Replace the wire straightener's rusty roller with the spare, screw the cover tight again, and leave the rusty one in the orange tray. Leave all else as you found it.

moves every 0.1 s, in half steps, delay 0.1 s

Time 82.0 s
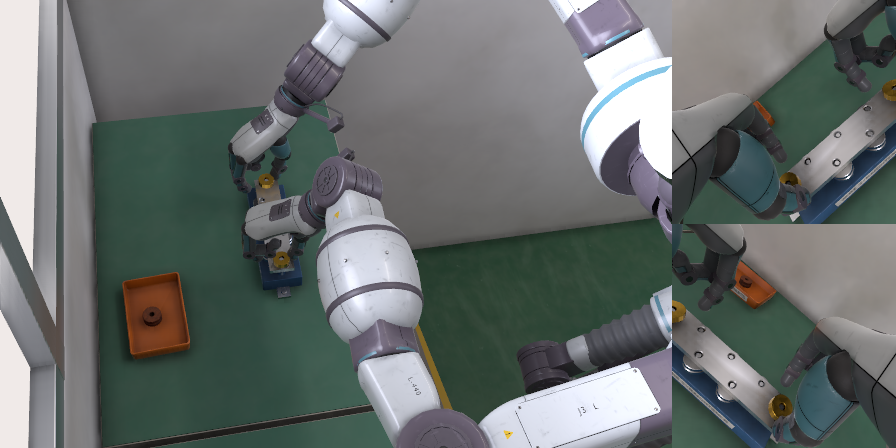C553 R484797495500600500408500460025t515525654i523585655m509554593e579675564 L493797451500600500600500497026t529476654i522414655m508446593e549746337

R504502578t502502500 L538502572t498498500e480498555
R456504575 L493502590e471490580
R428508538i499492499 L453502565t501501500e480496563
R448506472t499499500i499494499e450502464 L442502497i501508499e499498506
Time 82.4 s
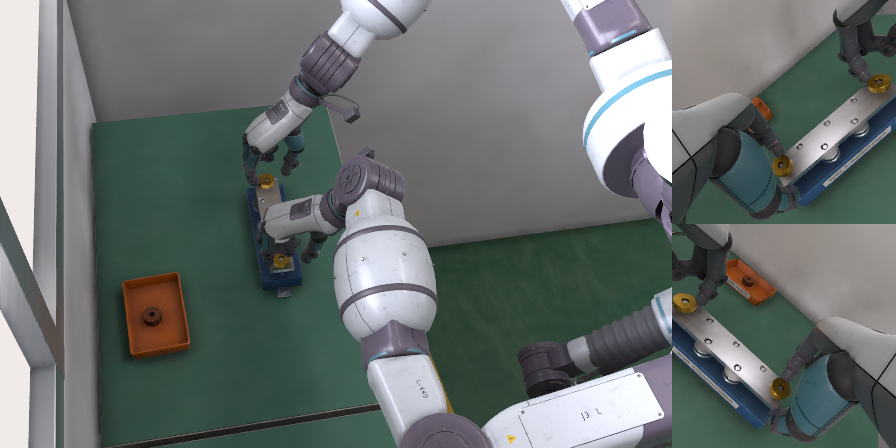C553 R486796503499600500409499460021t522531654i523591656m509554593e585674568 L499796457499600500600501498022t520469653i522408655m508446593e548746342

R495500418i499499500e466518486 L463498426i500502500e519498442
R542496424e499520514 L508498410i500501500e525502419
R571490468 L552496440i500499500e521500439
R550494528t508507499 L558498503t491492499
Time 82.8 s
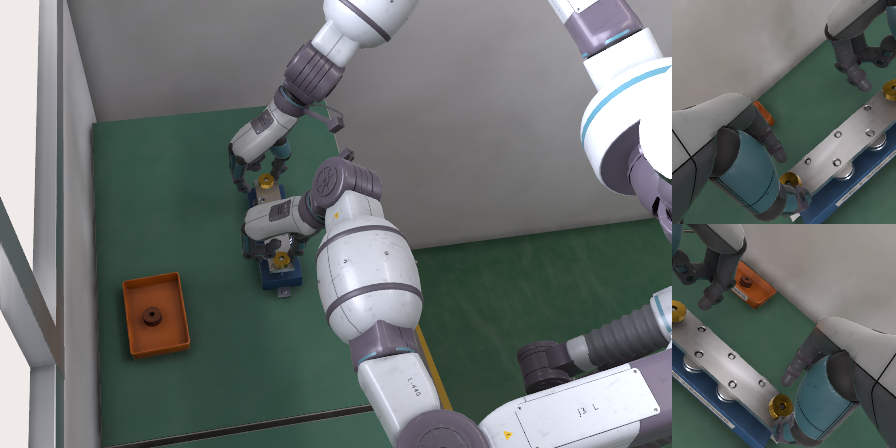C553 R486796494500600501408500460022t519527654i522586655m509554593e582677567 L494797449499600500600501497023t524473654i522415655m508446593e550746334

R504502580t502502500 L538502572t498498500
R455504577t500501500 L492502590t500499500
R425508541i499494499 L452506564i501510499e480496561
R448506472i500494499 L442504497t501500500i501508499e497490508
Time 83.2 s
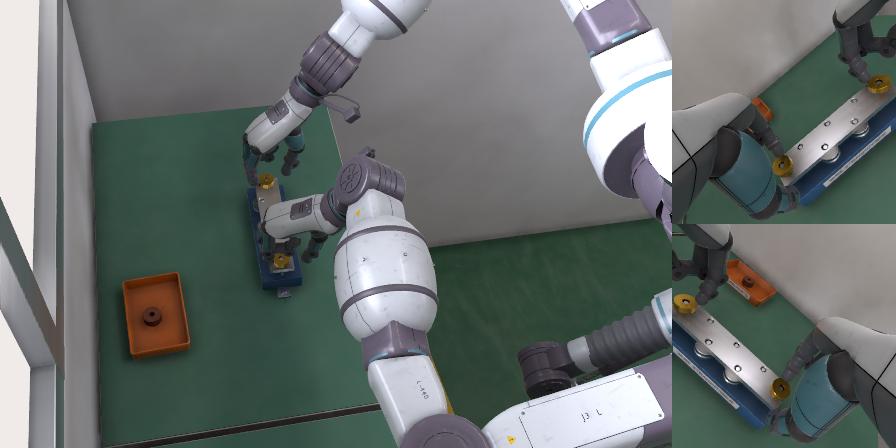C553 R486795503499600500409499459021t522530653i522590656m509554593e586676569 L499796457499600501600501498022t521470653i522408655m508446593e548747342

R495498418i500499500 L462498428i500502500e516492446
R533494419 L500496411
R546492458 L525496440t492498500
R531478500t511505500i500502500 L526482478t489494499i500497500
